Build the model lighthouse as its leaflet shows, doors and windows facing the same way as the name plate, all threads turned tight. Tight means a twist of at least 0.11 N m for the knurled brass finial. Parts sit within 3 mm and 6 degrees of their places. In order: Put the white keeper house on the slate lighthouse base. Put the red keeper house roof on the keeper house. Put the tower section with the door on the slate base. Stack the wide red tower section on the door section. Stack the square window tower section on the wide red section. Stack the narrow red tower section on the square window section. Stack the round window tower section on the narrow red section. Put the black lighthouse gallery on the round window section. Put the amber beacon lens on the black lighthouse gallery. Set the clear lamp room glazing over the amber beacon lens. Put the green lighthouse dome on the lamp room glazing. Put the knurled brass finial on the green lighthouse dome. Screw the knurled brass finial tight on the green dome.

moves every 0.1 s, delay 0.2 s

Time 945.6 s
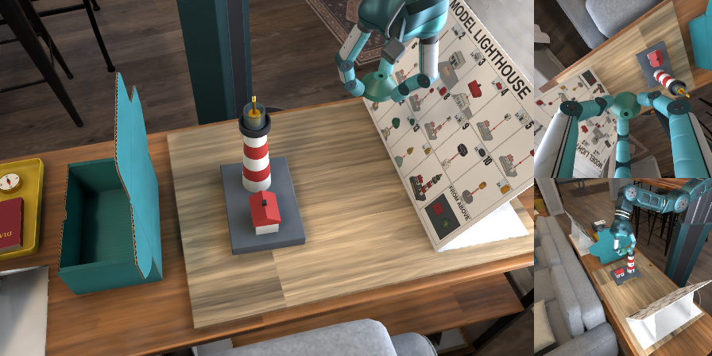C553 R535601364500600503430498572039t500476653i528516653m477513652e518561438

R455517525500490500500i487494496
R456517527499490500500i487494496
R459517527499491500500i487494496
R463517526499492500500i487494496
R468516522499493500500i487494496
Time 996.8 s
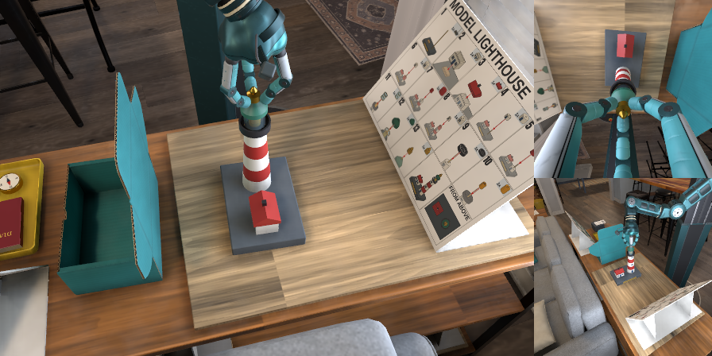C553 R494628388500600500402500518021t500482652i516509651m483510652e496581455

hold
R500500500500500500500
hold
hold
Rt500504500i498499501m503498500
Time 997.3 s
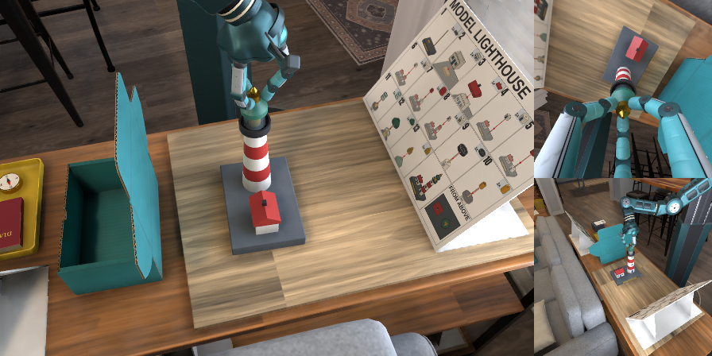C553 R494628388500600500401500490021t500482652i516509651m483510652e494574449

R500500500500504500500
R500500500500523501500t500499500i498499501m503498501
R499500500500543501500t500501500i499500500m501500500
R500500501500552500500t500505498i496498498m505497497
R501500501499553500500t500509497i492495496m509495495
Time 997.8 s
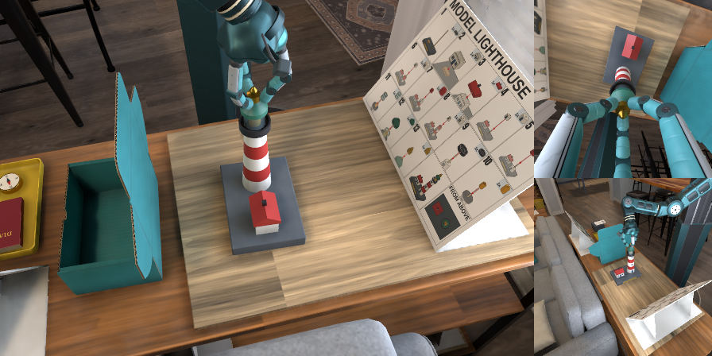C553 R494628387499600500401499513019t500482653i515509653m484509653e495577452

R501500500499554500500t500510496i490494495m511494494
R501500500500554500500
R501500500500554500500t500509496
R501500500500550500500
R501499499499531501500
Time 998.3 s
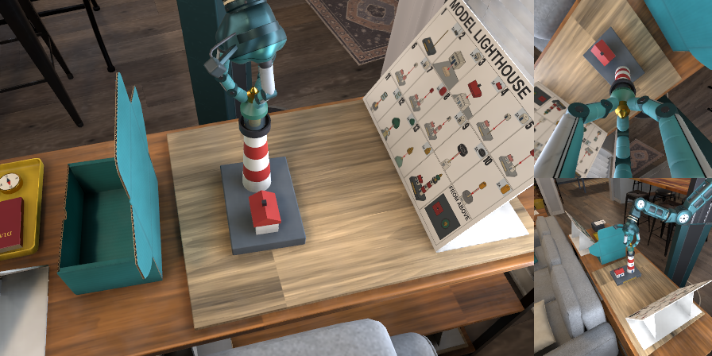C553 R494628388500600501458500591016t500484653i514508652m485509652e500589464

R501499499500511501500
hold
hold
Rt500506497i493496496m508495496
R501500500500495500500t500502499i498499499m503498499
R501500500500477500500t500499500i501500500m499500500
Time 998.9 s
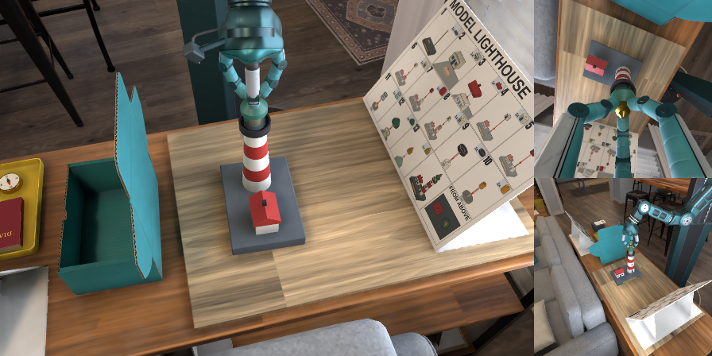C553 R494628388500600500496500600016t500484652i514508652m485509652e504592467

R500500500501457500500t500499500i501501500m499501500
R500500499501448500500t500498500i501501500m498501500
R500500500500446499500i501501500m498501500
R500500500500446499500
R499499500500446499500t500499500
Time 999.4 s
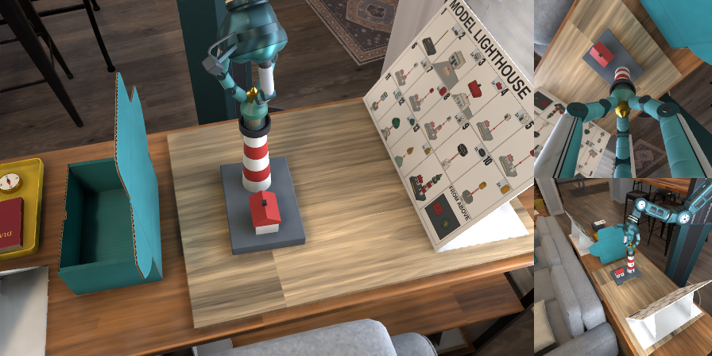C553 R494628388499600500446499584020t500482653i516509652m484509652e500589464

R500499500500446499500t500499500
R500499500500450499500
R501499500500468499500i501500500
hold
R500500500
